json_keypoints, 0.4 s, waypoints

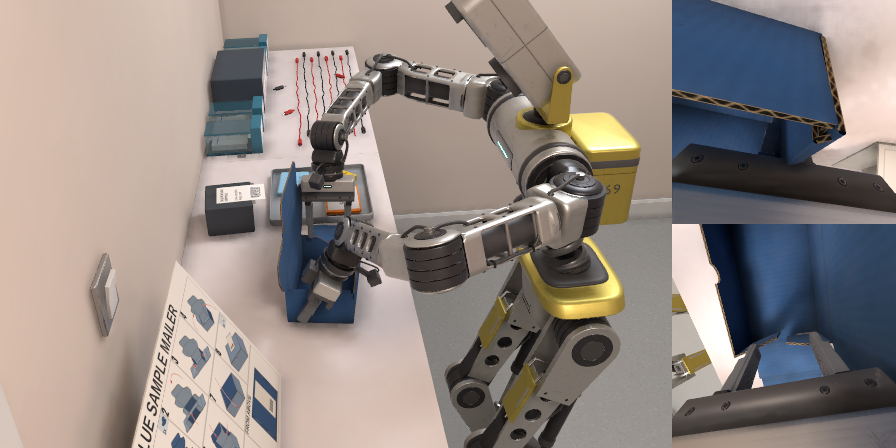R 446 -94 961, 4 24 -97, 100 -10 2, 67. L 508 106 900, 49 -7 -87, 15 99 0, 10. Base. Camera 485 1296 1823, -3 -85 -52, -100 6 -4
{"right": {"points": [441.2, -121.9, 1077.4, 403.0, -89.3, 960.0, 489.4, -97.8, 961.7]}, "left": {"points": [448.7, 114.5, 1004.5, 509.8, 120.5, 900.3, 505.5, 91.1, 900.3]}, "base": [0.0, 0.0, 0.000]}

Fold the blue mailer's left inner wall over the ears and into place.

{"right": {"points": [443.7, -117.7, 1077.3, 402.3, -86.5, 960.8, 488.3, -94.4, 960.1]}, "left": {"points": [449.8, 116.5, 993.8, 512.3, 121.6, 890.5, 507.9, 93.1, 890.5]}, "base": [0.0, -0.1, 0.000]}
